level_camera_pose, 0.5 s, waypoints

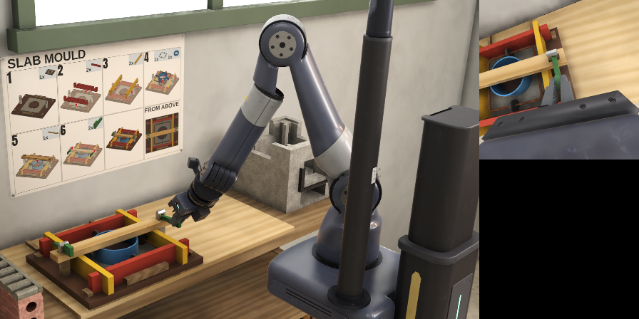R -122 768 1591, -45 76 47, 72 0 69, 9. Base. Camera 879, 2 35 94, 100 -4 0
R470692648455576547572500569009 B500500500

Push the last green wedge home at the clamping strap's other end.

R468692649455576547572499569000
